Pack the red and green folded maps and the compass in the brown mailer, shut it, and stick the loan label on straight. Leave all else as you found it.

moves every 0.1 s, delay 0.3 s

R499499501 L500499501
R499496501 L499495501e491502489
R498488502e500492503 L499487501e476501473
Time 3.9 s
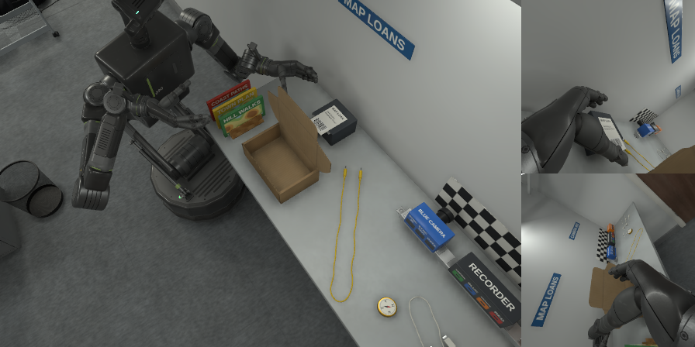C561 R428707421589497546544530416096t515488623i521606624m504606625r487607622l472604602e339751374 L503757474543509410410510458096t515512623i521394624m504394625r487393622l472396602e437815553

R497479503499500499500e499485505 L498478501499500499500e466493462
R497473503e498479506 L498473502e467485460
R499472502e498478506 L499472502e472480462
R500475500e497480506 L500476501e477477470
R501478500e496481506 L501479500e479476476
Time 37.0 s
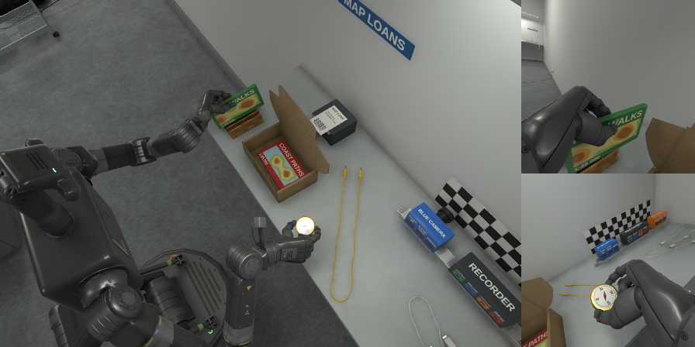C561 R501751340526562574595500468030t516515625i518575626m506545563r490542556l478542551e446769252 L447744447576553538523533408004t516464624i518443626m504447625r488451621l473448609e357777427

L504499480505518501500e483497510
L506499481505518500500e484495510
L509499483505518500500e486493511
L512501485504518501500r501505498e488492512
L515503487504518501500e491490512
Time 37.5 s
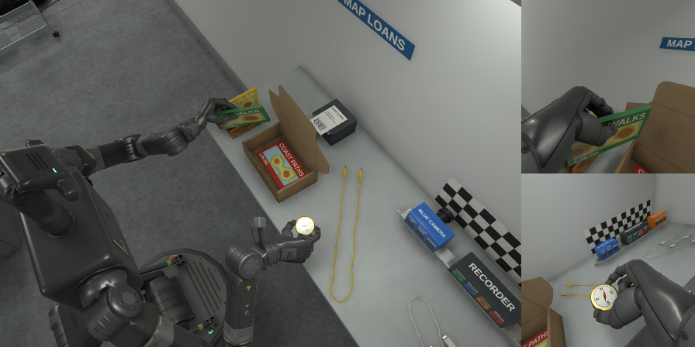C561 R501751340526562574595500468030t517515625i518575626m506545563r490542556l478542551e446769252 L450744436584552516492541409005t516465624i523444626m504446625r487449622l473448609e348776432

L518503488505518500500
L521504489505518500500
L524504491505518501500
L526505492505518501500
L527504492505518500500
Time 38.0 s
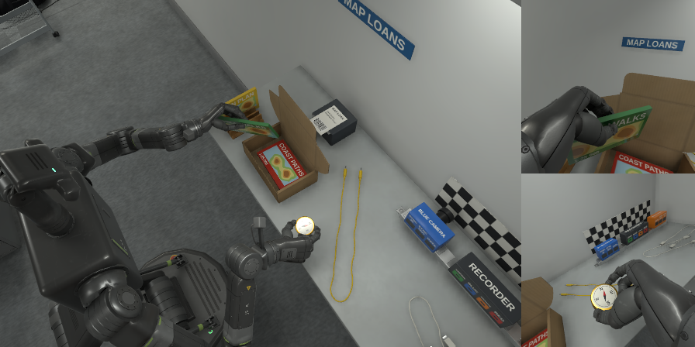C561 R501751340526562574595500468030t517515625i518575626m506545563r490542556l478542551e446769252 L458746427585553493464548420005t516465624i523444626m504446625r487449622l473448609e344771438

L527505492505518500500
L528505492505519501500
L528505492505519501500
L528504492505518500500
L527504492505518500500
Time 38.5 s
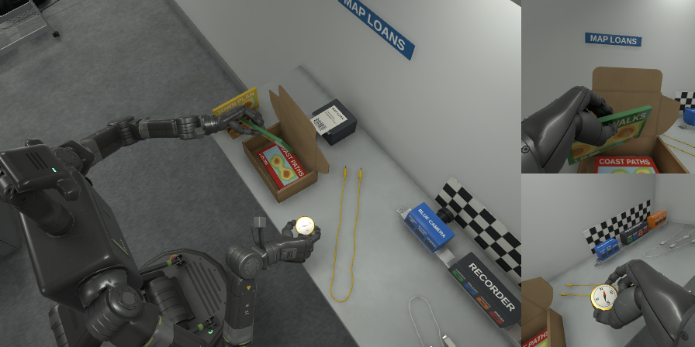C561 R501751340526562574595500468030t517515625i518575626m506545563r490542556l478542551e446769252 L472750422578556471440553441005t516465624i523444626m504446625r487449622l473448609e349762444

L522502495504514501500
L512499500502507500500
L503499500501502500500
Lt499471487m501506498r502506497
L498498500
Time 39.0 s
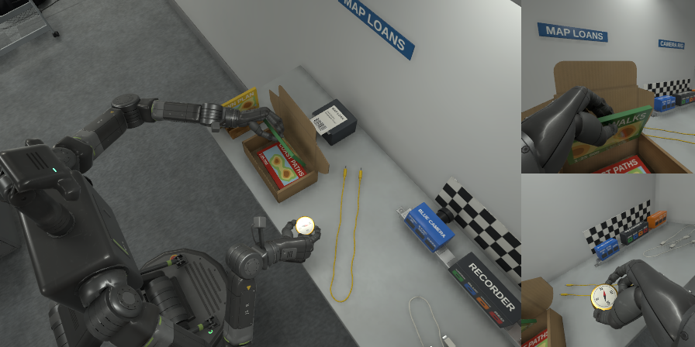C561 R501751340526562574595500468030t517515625i518575626m506545563r490542556l478542551e446769252 L485752419566560454425556465005t516465624i523444626m504446625r487449622l473448609e359743450

L499500500t499473488m500505498
L500511501501499498500t498476490i497515494
L502523501502498496500t498478491i497514494m500504498r501505497
L502532501502498497500t498479492i498513495m500503498
L501532501t498481493r500504498
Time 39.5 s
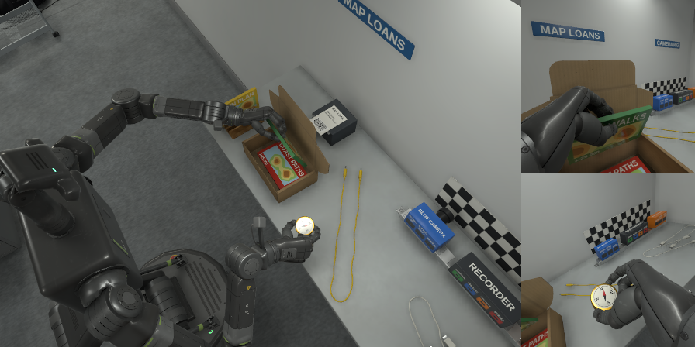C561 R501751340526562574595500468030t517515625i518575626m506545563r490542556l478542551e446769252 L485753419566560454425556466005t516465624i523444626m504446626r488449622l473448609e359744449

L500527500i500513495r500503499
L500520500t498485495i499510496m500502499r500502499
L499510499t499494499i499504499m500501500r501501499
L499503500t501500500i499499500m500499500r501500500
Lt500501500i500498500r500499500l500498500
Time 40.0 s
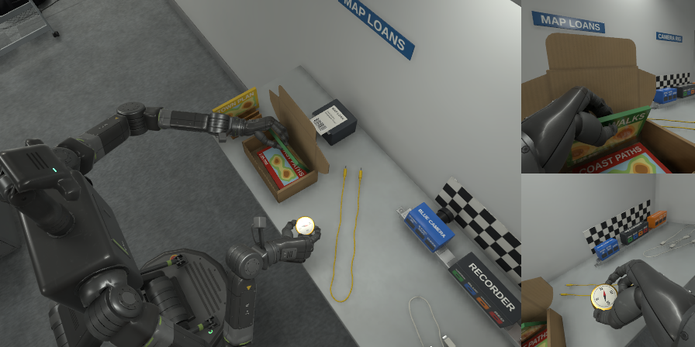C561 R501751340526562574595500468030t517515625i518575626m506545563r490542556l478542551e446769252 L487768419568559457427559466006t516466624i522444626m504446625r488449622l473448609e359755444

Lt500501499i500498500m500498500r500498500l500497500
Lt500501499i500497500m500497500r500497500l500496500
Lt500504499i500494500m500494500r500495500l500494500
Lm500493500r500491499l500492500
Lt500502500r500491500
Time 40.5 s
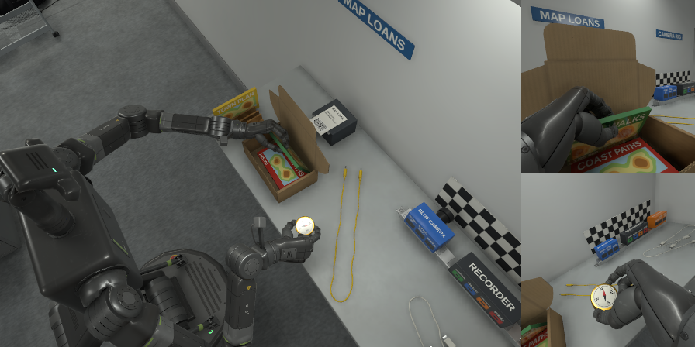C561 R501751340526562574595500468030t517515625i518575626m506545563r490542556l478542551e446769252 L487770419569559457427560466010t516469625i521442626m504444625r488447622l473446609e359756444

Ll500493500
Lt500501500i500498499m500497500r500495500l500494500
L499497500501499501500t500502500m500497500r499496500l500494500
L500495500502498503500i500498500
L498496497503496506500t499504500i500496500m500496500r500495500l500496500
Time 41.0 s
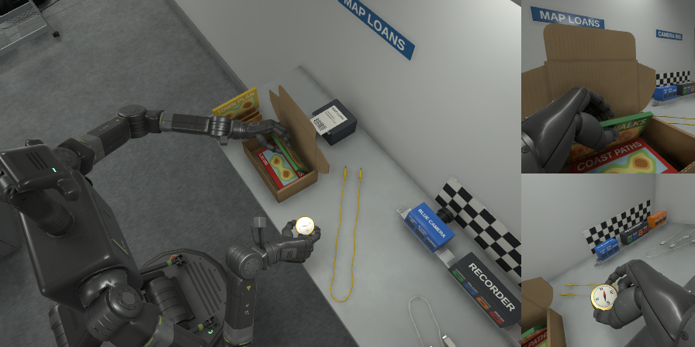C561 R501751340526562574595500468030t517515625i518575626m506545563r490542556l478542551e446769252 L487770419569559457427560466020t516472624i521436626m504437625r488437622l473436609e359756444

L495498496503495508500r500497500e500501499
L493501494504495509500t500505500i500494500m500494500r500495500l499495500
L492501494505494510500t500502500i500497500m500497500r500498500l499497500
L492503493506494511500t500505500i500494500m500494500r500494500l500494500
L493503493506493512500t500502500i500498500m500498500r500497500l500497500
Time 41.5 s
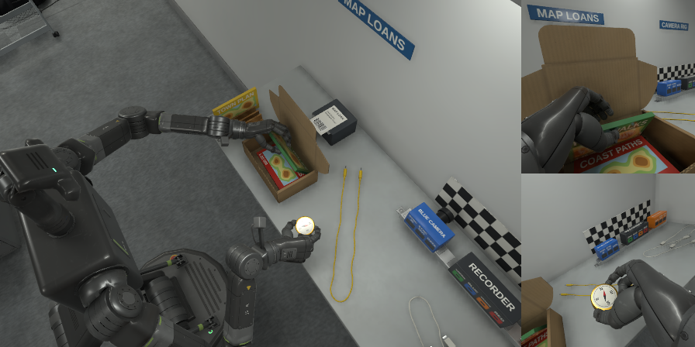C561 R501751340526562574595500468030t517515625i518575626m506545563r490542556l478542551e446769252 L486770419565566463424554463030t515477624i521432625m504432625r488431621l473429609e359756444

L494504493506493512500t500506500i500494500m500494500r500493500l500494500
L494506493506492513500t500502500i500498500m500498500r500498500l500498500
L495509495507492513500t500507500i500493500m500493500r500494500l500494500
L496511497507492513500t501502500i500498500m500498500r500498500l500498500
L498512498507493513500t501508500i500493500m501493500r500493500l500493500
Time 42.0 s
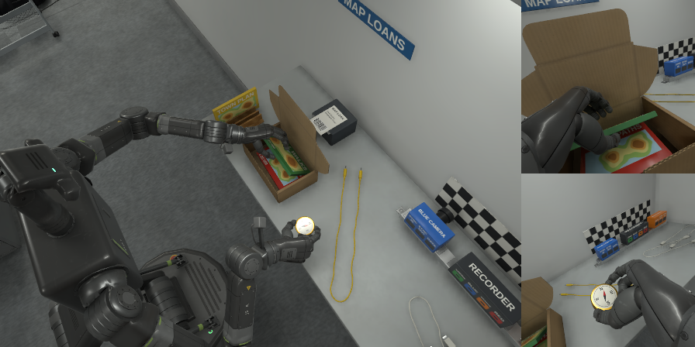C561 R501751340526562574595500468030t517515625i518575626m506545563r490542556l478542551e446769252 L482773416553582477419541458043t515483624i521425625m504425625r487424622l472422609e363756442

L499511499506493512500t501503500i500498500m501498500r500498500l500498500
L500512500506493511500t500507500i500493500m500493500r500493500l500494500
L500511501505494510500t500503500
L498508500503496507500l500496499
L495504498
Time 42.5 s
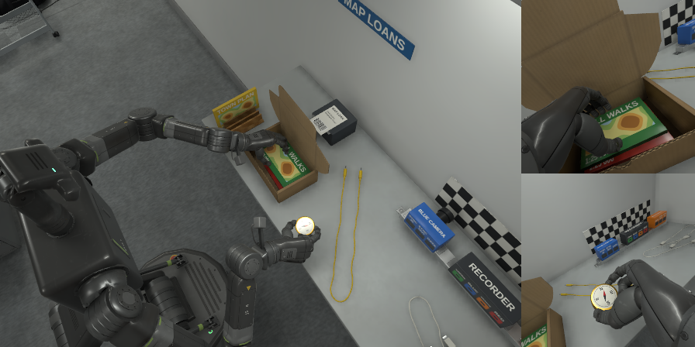C561 R501751340526562574595500468030t517515625i518575626m506545563r490542556l478542551e446769252 L481780415535594493417527451057t515490624i521418625m504418625r487418622l472415610e372754438

hold
hold
hold
R495502521498494500500 L499482500l499497499e504490504
R492504542497488500500t504528494i501471492 L500465501t500499500i500501500m500501500r500501500e507482506
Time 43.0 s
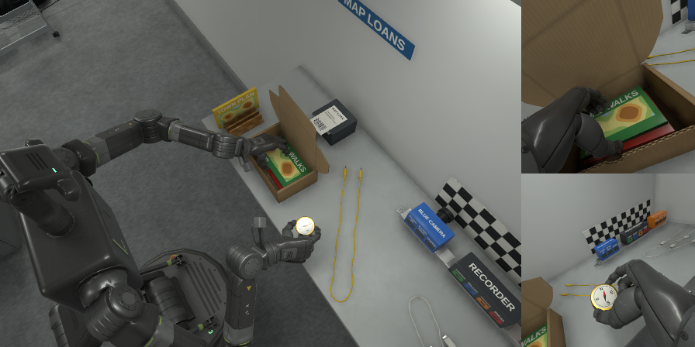C561 R501751340526562575595500468030t517515625i518575626m506545563r490542556l478542551e446769252 L480783415527596498418522448064t515493624i521414625m504414625r487413622l473414610e375754437

R489506554496485500500t503525495i500474493 L499454503e507478507
R489506553496485500500t503523496i501476494 L495454507t500497500i500503500m500503500r500503500l499498499
R489505552495486500500t501522496i502478495 L485455513497501499500t500495500m500501500l499500499
R489505552496486499500t500521496i503479495 L477457520493502498500t500497500m500502500l499497499
R489505553496485499500t499521497i502480496 L470460526490503497500t500497500i500502500r500503500l499500499
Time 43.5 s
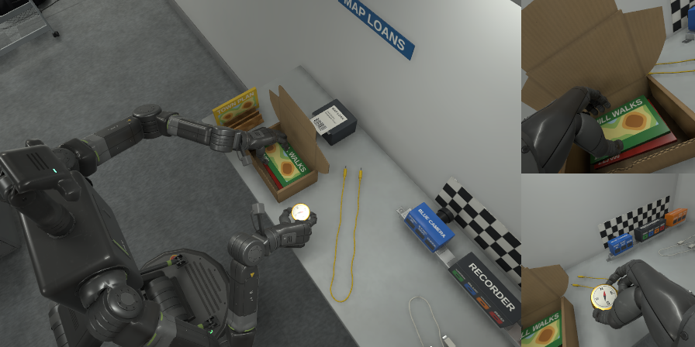C561 R497753357513565575599499484030t519514625i514575625m506545563r490542556l478542551e451770265 L480769415527596498418522448063t515492624i521414625m504414625r487414622l473414610e377746439

R489506552496485500500t498520497e509492535 L467463529488504496500t500492500i500505500m500503500r500504500l499502498
R490505552496486500500e509490536 L467465530487504496500t500497500i500504500m500504500l499498498
R490506552496486500500t499519497i503481496 L469466530487504496500t500496500m500502500r500504500l500502498
R490506551496486500500 L475471529487504496500t499500500i500502500m500502500r500502500l500497499
R491506551496485500500 L482476530487504496500t500497500i500505500m500505500r500505500l500504500e473493511
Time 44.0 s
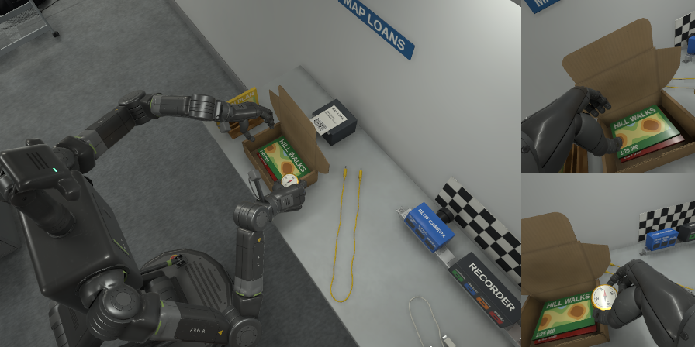C561 R490757384495571570599498510031t518514625i514575625m506545563r490542556l478542551e455767284 L466749426532593482416519448051t515485624i521419625m504418625r487419622l473419611e361740450

R492508547496487500500t499519497 L491484531486503497500l500505500
R492511543496488500500 L499489532486503496500t500496500i500505500m500505500r500505500
R494517533498491499500 L508496532486504496500t500499500i500501500m500501500l500504500
R496523523499493500500 L516502533486504496500t500494499i500503499m500502499r500504500l500505500
R498532511 L525509533485504495500t500497500i500503500m500505500
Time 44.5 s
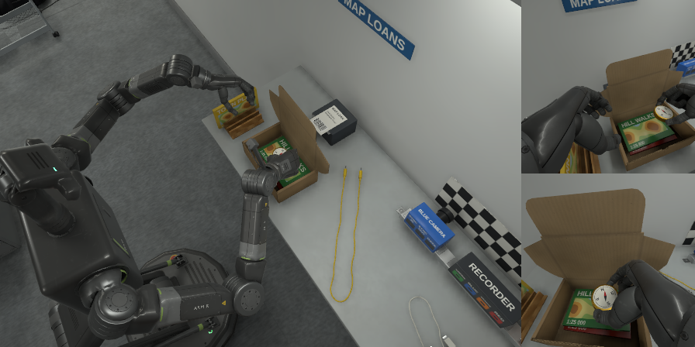C561 R484762410478576561594499534031t517514625i514575625m506545563r490542556l478542551e456761304 L457736442537583459414513450042t515482624i521425625m504424625r487424622l473421609e349738455

R499534503500499500500 L530514534486504495500i500502500m500501500r500504500l500505500
R500530499e494510496 L529515530488503496500t500494499i500504500m500502500
R500520498 L525512525490502497500t500497500i500503500m500503500
R500515498 L522511521491502497500t500497500i500501500m500502500
R499515498t499518497i503481496 L515508514494501498500t500503501m500500501
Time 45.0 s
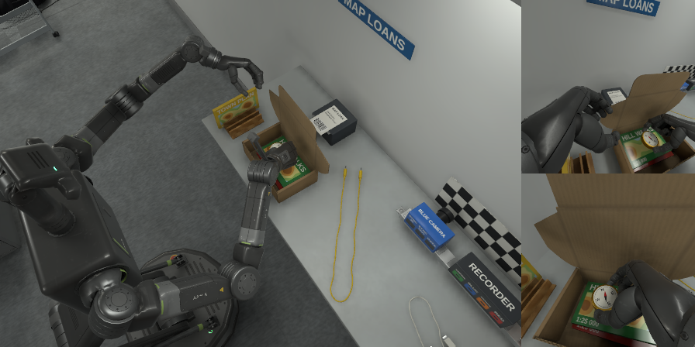C561 R482777419473578557590500543031t516514625i514575625m506545563r490542556l478542551e452765307 L467740459539566436412508454034t515478624i521429625m504427625r487430622l473428609e362740450

R499514499t499517498i503483497 Lt500501500i500499500m500501500
R499510499t500507499i501492499 L500500501t500493499i500504500m500502500
Rt501500500i499500500 Lt499500500i500499500m500501499
Rt501499500i499501500 Lt500494499i500502499m500502499
Rt501499500i500502500 Lt500503501i500499500m500501500
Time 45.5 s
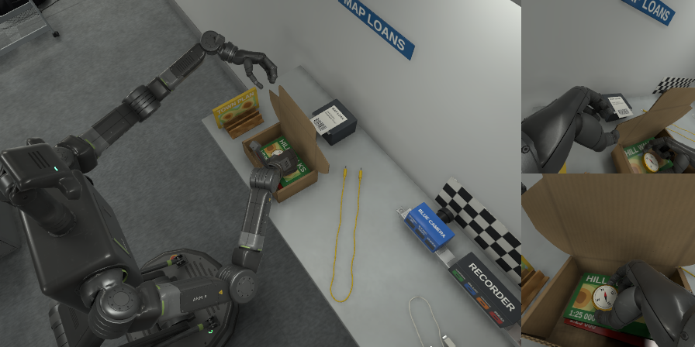C561 R482785419473578557591500542031t515514625i515575625m506545563r490542556l478542551e450768306 L475744467540557428411506456030t515476624i521430625m504430626r487431622l473429609e373735446

Rt501498500i500502500
R500499498t501496500i500504500
Rt500492500i500509500m500499505r500500503l500498503
Rt499495500m500498507r500499504l500499503
Rt499498500i501505500m500498508r500498507l500499504
Rm500500506r500500504l501497504
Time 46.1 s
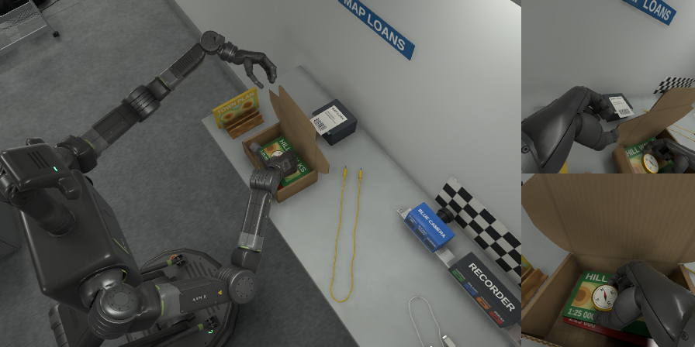C561 R482786419473578557591500542038t516509625i514580625m506545563r490542556l478542551e450768306 L475744467540557428411506455028t515474625i521431625m504432625r487431622l473429609e373735446

Rm500501504r500500504l501498504
Rt500501500r500500502
Rr500500502
Rm500500501r500500502l500500502
hold
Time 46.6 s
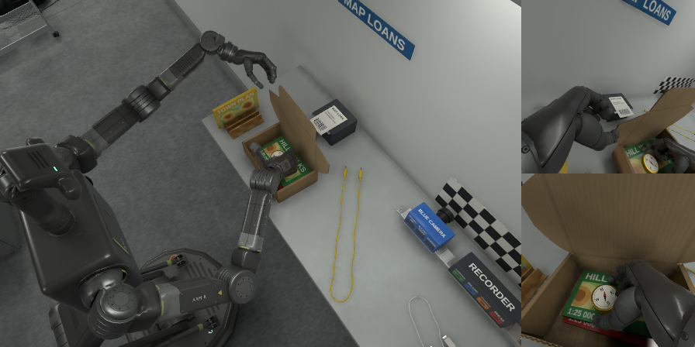C561 R482786419473578557591500542044t515506625i515587626m506544573r490541564l479539558e450768306 L475744467540557429411506455028t515474625i521431625m504432625r487431622l473429609e373735446

Rr500499501
Rr500499501
L500498497
R500498498 L500498496
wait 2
L499498498
hold
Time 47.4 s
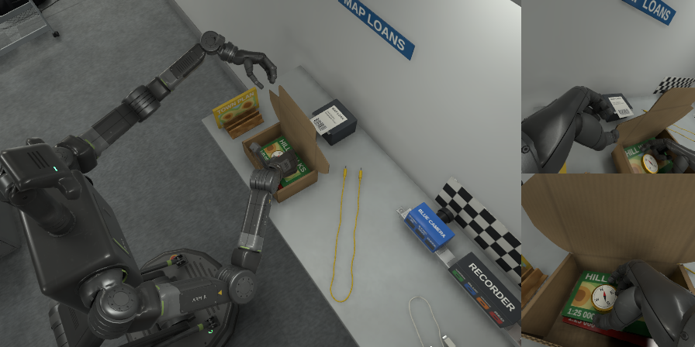C561 R482786418473578557591500542043t515506625i515587626m506544574r490540566l478539560e450768306 L475744467540558429411506455028t515474625i521431625m504432625r487431622l473429609e373736446

R499496498
R500483499
R501468499t500501500
R499459497t500504500i500496500r500500499l500500499
R497457493t500501500i500499500r499500500l501500500
R496457486t500501500i500498500e512485494
R497457478501499500500t500507500i500493500m500500498r500500499l500501499e513486488
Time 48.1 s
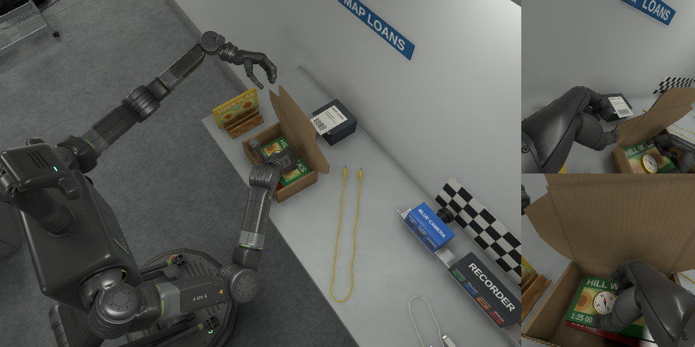C561 R482775418474578557591500542042t515507625i515586626m506544574r490540566l478539560e453764307 L475744467540557429411506455028t515474625i521431625m504432625r487431622l473429609e373736446

R504459471503498501500t500503500i500497500m500500501r501500500l500501500e513488481
R511463465504498501500t500504500i500496500m500500499
R516465463504498501500t500499500m500500501r500500501l500500501
R517467463504497501500t500501500i500497500
R519468465504497502500t500507499i501491499m500500499r500500498l500500499
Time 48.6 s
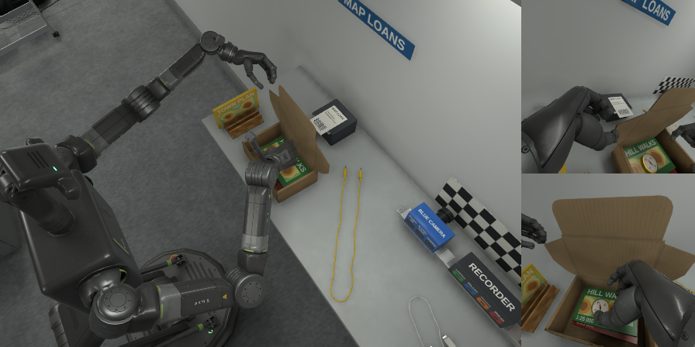C561 R484754407472576559590499544034t515512625i515580626m506543574r490540566l479540559e459758300 L475744467540557429411506455028t515474625i521431625m504432625r487431622l473429609e373736446

R520471466505498502500t500504500i500496500m500500501r499500500l501500500
R523477470505498501500t500505500r500500501
R526483473505497501500t500503500i500497500m500500501r500500501
R530490478505497501500t500501500i500498500
R532496482506497502500t500504500i500496500
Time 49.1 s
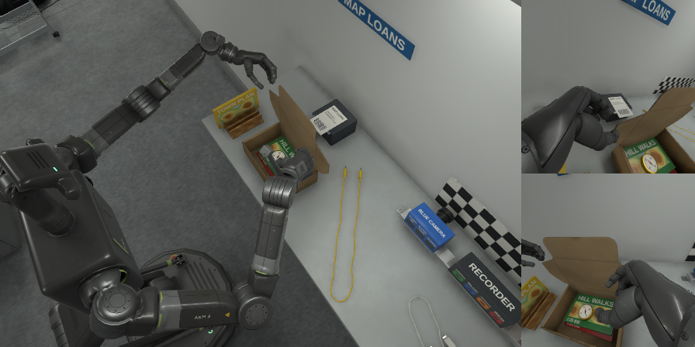C561 R495739390468570564588498547027t515517624i515575625m506543574r490540566l479539560e464753288 L475743466540557429411506455028t515474625i521431625m504432625r487431622l473429609e373736446

R535503486506497502500t500503500
R538509489507497501500t500508499i500492499m500500498r500500498l500500498
R541515494507497501500t500503500i500497500m500501500r499500500l500499500
R540518498506497501500t500503499i500496499m500501500r499500500
R526512499504499501500t500508498i501492498m500500499r500501499l500500499
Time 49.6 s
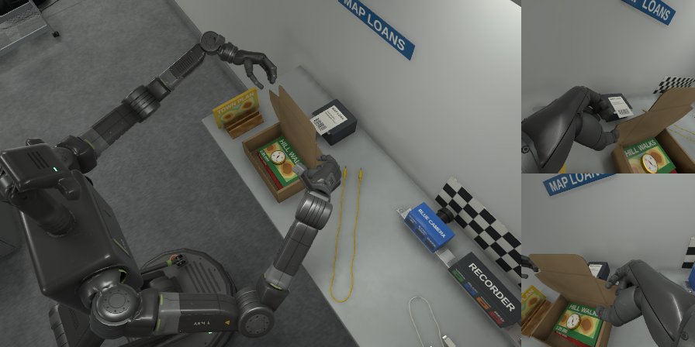C561 R513739382462562568585495552019t515522624i515570625m506543574r490540566l479539559e465751286 L475743466540558429411506455028t515474625i521431625m504432625r487431622l473429609e373736446

R509505499t499500500i500499500m500500501r501500500l500501500
Rt500505499i500495499m500500499r500500499l500500499
Rt500496501i499505501m500500501r500500501l500500501
Ri499504501
hold
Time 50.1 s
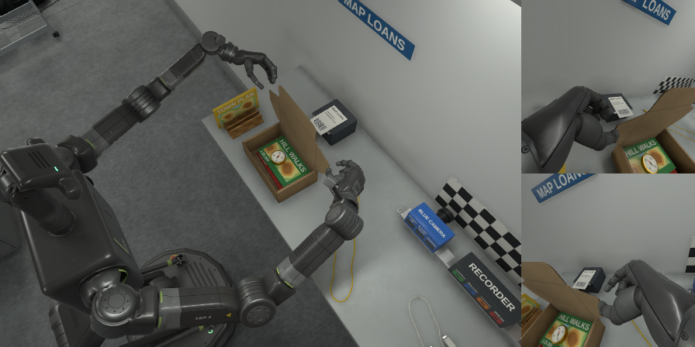C561 R524744382459557571584494554011t515528623i516564625m506544574r490540565l479539559e465749291 L475743466540558429411506455028t515474625i521431625m504432625r487431622l473429609e373736446

R499499500t500499501
hold
R498499500
R499499500
hold
hold
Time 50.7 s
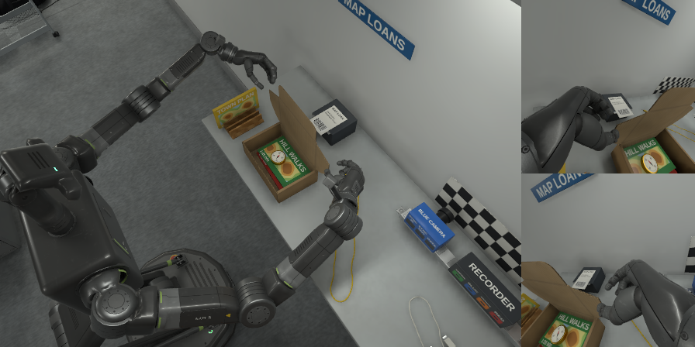C561 R524744382459557571584494553015t515525624i515568626m506544574r490540566l478539560e465749291 L475744466540558429411506455028t515474625i521431625m504432625r487431622l473429609e373736446

hold
R495504506500499500500t500501500i500499500 L502504492t500498499r500502500l500502500
R491509512t500504500i500497500 L505509485t500492498i500503499m500502499r500504500l500504500
R491511514500499499500t500509498i501491498m500500499l501500499 L506511484t500497500i500501500m500502500r500502500l500502500
R493508512t500502500i500498500m500500501l501500500 L506508486t500497500i500503500m500504500r500505500l500505500
R493508510t500504500i500496500m500500501 L505508487t500499501i500502501m500504501r500505500l500505500
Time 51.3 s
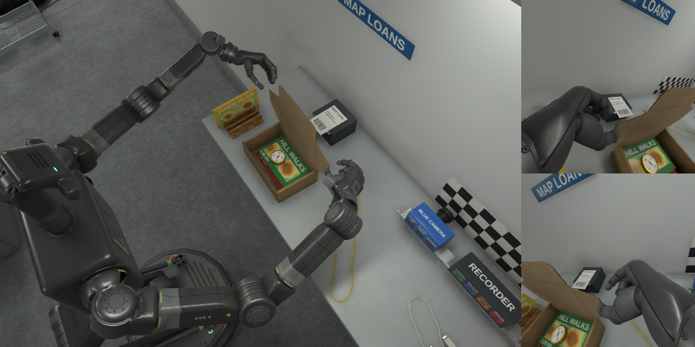C561 R523745384459557571584494554014t515526625i515567626m506544574r490540566l478539560e465750292 L476745465540558429411506455027t515473624i521431625m504432625r487432622l473430609e372738445

R493507509m500500501 L504507488t500497500i500503500m500504500r500505500
R495504505t500503500i500496500 L502504492t500497500i500504500m500505500r500505500l500505500
Rt500504500i501495500 Lt500496500i500505500m500505500r500505500l500505500
Rt500504500 Lm500505500r500505500l500505500
R499499499500501500500t500504500i501495500 L498498499500499499500t500497500i500504500m500505500r500505500l500505500
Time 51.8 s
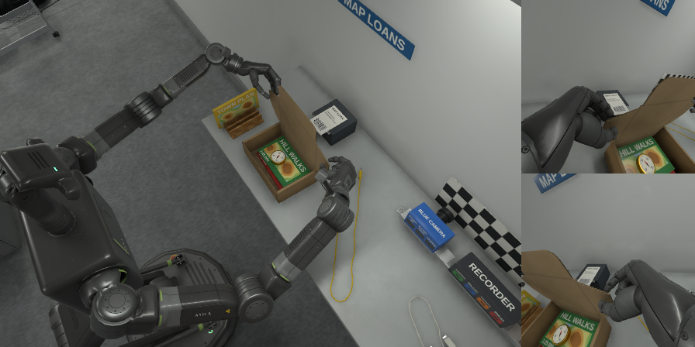C561 R519750390459558571583493555005t515532624i515561625m506544575r490540566l479539559e463753295 L479750458540558429411506455017t515468624i521435625m504437625r487439622l473437609e373742444

R496499497500508500500t499504500i500495500 L495498498500493500500t500496500i500505500m500505500r500505500l500505500
R491500495500515500500t499504500i500495500 L492499496500485500500t500496500i500505500m500505500r500505500l500505500
R488499495500518500500t499504500i500495500 L490499493500482500500t500496500i500505500m500505500e465514512
R487498496501518500500t500502500i500498500 L489499491500481500500t500499500i500505500r500501500
R487499498501518500500t502513495i503485494m500500498r500500499l500500499e492514491 L491499490500481500500t500501500i500505500m500501500
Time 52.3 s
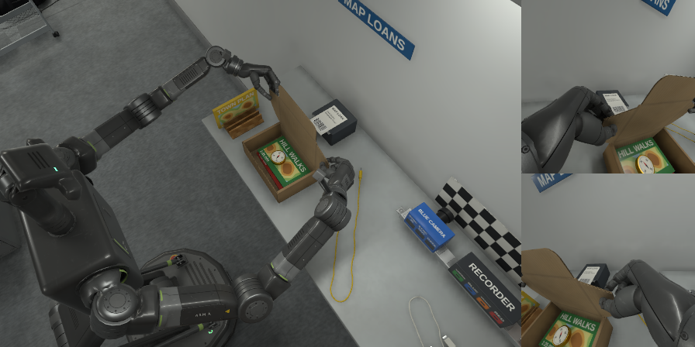C561 R519751390464558573587493548000t515538624i516555626m506544575r490540566l479539559e462757291 L479750458545558431414506449004t515463624i521442625m504445625r487446622l473445609e366746446

R488499499500518500500t504526488i505473486m500500497r500500497l500500497 L493499489500482500500t502485494i500506497m500504497r501504498l500503500
R488499500500518500500t506534481i508465478m500500497 L494499489500482500500t504472488i499512494m501507496r501506497
R487499501500518500500t506532482m500500497r500500497 L494499489499482500500t505463481i499515491m501510494r501507497
R487499502500519500500t506532483i507464478m500500497r500500497l501501498 L494499488499481499500t505466482r501507497
R487498504500519500500i508465479m500500497l501501498 L496499487499481499500
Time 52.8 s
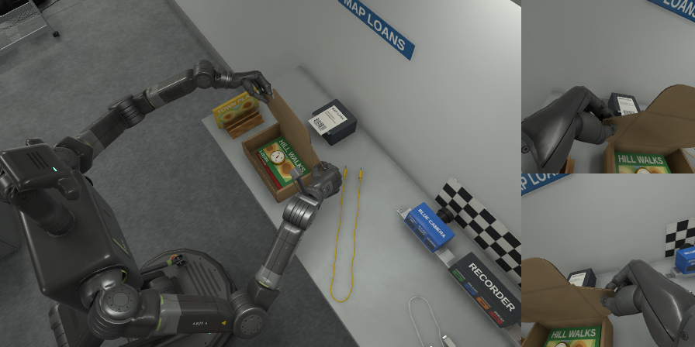C561 R514751388490558581598493517000t514541624i517553626m506544572r490540564l479539558e457765286 L475750455565558451435507424000t515462624i521449625m504447625r487446622l473448609e353749449

R487499505501518500500t507531484m500500497r500500497l501501498 L497499487499480500500t507468483i502517492
R487500506501518500500m500500497r500500497l500500498 L498499488499481500500m501511495
R487500507500518500500e490505525 L499499487499481500500t506469484
R487499508500517500500m500500497r500501497l500500498e496498522 L500498485499482500500
R487498509500515500500e501493519 L501497483499484500500
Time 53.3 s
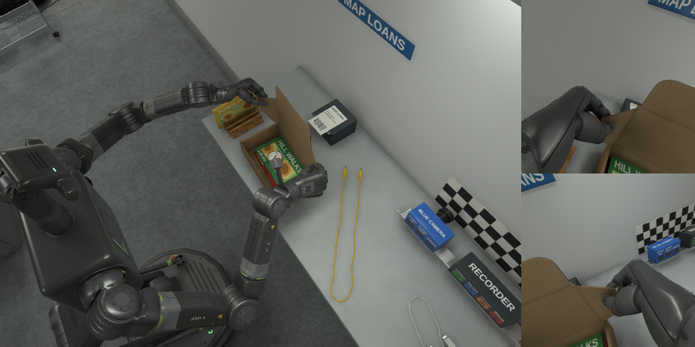C561 R509750388517557580598493484000t513542623i516553626m506544568r490540560l479540554e450771295 L473750451578558475465508407000t515459623i520447625m504448625r487449621l473450609e355757445

R487499510500514500500e503491519 L502498481500486500500t502468483m500509496r500501500
R487499512500513500500t508530484m500501498r499501499l500501499e503489520 L503498481500487500500m500507496r500501500
R487500514500513500500e500490525 L504499481500487501500
R488499515500513500500 L506498481499488501500
R490500514499512501500t505532483r500502499l500501499 L507499483499489500500i496520490r500501500e525498484
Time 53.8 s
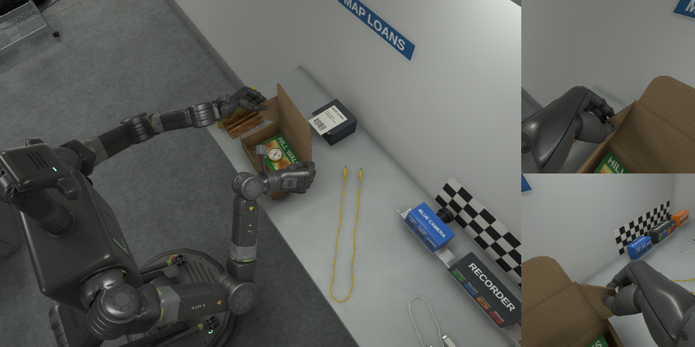C561 R505750391540557572589493456000t514543623i516554626m506544565r490541557l479540552e450769304 L473750446582557500494508400000t518460624i523446625m504450625r488453620l473450609e365761438

R493499510499507501500 L505498488500493500500
R495499507 L503499492
Lt500469484i498522489m501509496r500502499
R497499504
Rt502532482i508464478
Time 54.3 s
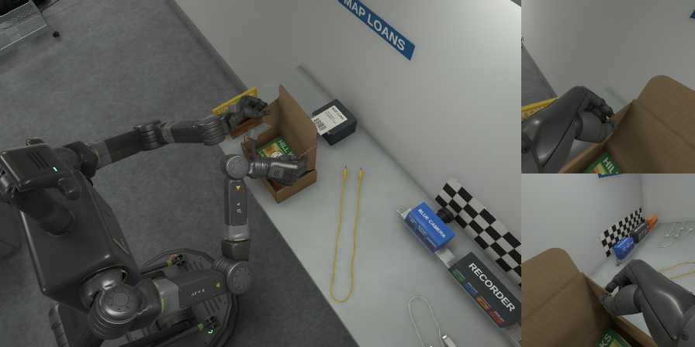C561 R502750395554557562578492439000t517541624i516554626m506545563r490543556l478542551e447766314 L474750441581557516514508401000t518459623i521445625m504449625r488453620l473450609e374761432

R493502501502498497500 L498502492501502497500
R484509497505498491500 L489509488504502491500
R478515493507497487500 L482515485506502487500
R477518492508497486500 L482519485507502486500
R480521493508498486500e488521474 L484521487507502486500
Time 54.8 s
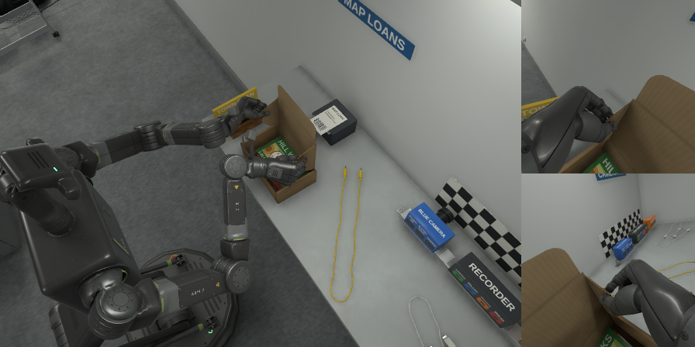C561 R500751394558552563578490438000t517541624i516554626m506545563r490543556l478542551e446769311 L472751440584552518515510402000t517459624i520445625m504448625r488454620l473450609e370764432

R483524494507498486500 L486524489507502486500t500470484r501502499
R485527495507498486500 L488527490507501486500e474517496
R486531495507498486500 L489531491507501487500
R490527498505498490500 L493527493506502490500
R495517501 L499517496
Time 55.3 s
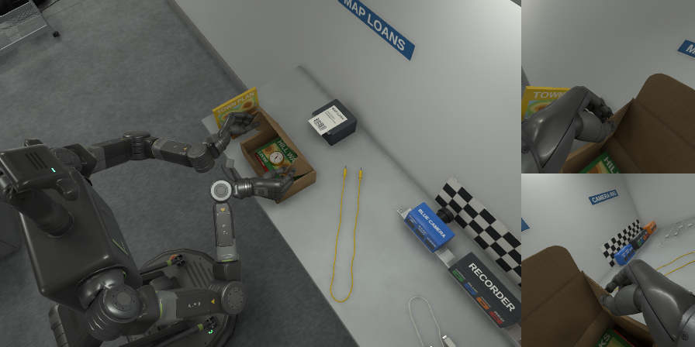C561 R491759388568524570574479436000t517541624i516553626m506545563r490543556l478542551e440780298 L463759435594524524519521404000t517459624i520445625m504448625r488454620l473450609e355775430

L503508498
R501505504499498501500
hold
hold
Rt501532483i508464478 Lt499477489i499516493m500508496r500502499
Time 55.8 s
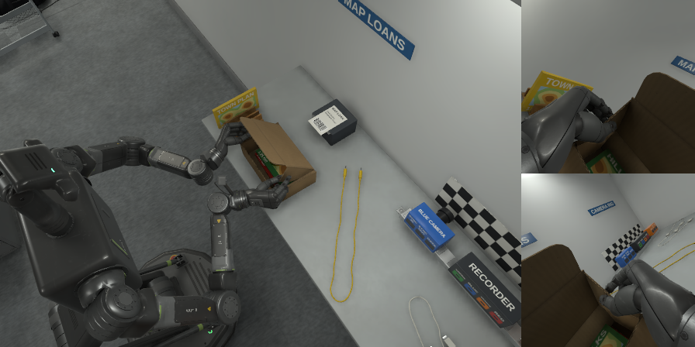C561 R488765387569512571572476435000t517541624i516553626m506545563r490543556l478542551e437783294 L461764433596512524521525405000t516459624i520445625m504448626r488454620l473450609e350778429

Lt499492497i500506498m500503499r500501500
Lt500501500i501500500m500499500r500499500l500499500
R500503504 Lt500501500i501499500r500498500l500498500
Lt500502500i500499500m500498500r500497500l500497500
Lt499502500i500499500m500498500r500497500l500497500
